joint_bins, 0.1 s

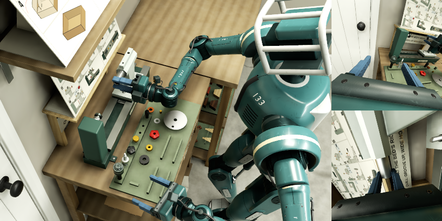R joints 47 32 -71 108 -36 -84 -4, 579 -161 213, 96 -27 0, 0 0 -100, 27. L joints -30 80 4 131 -15 -10 -98, 445 257 196, 83 -49 -26, -51 -86 -1, 86. Torso joints 450. Base. Camera 406 776 1324, -1 -59 -80, -100 -3 4

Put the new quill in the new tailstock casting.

126 133 129 131 128 130 129 39 128 128 128 128 128 128 128 199 128 128 128 128
